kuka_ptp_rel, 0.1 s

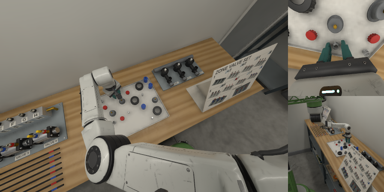R joints -66 58 90 67 -60 -78 -28, 806 215 23, 0 0 -100, -39 92 0, 34. Torso joints 594. Base. Head -28 68. Camera 492 168 629, 33 -18 -93, -47 -88 0

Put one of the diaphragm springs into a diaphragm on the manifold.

GRIP(0.0)
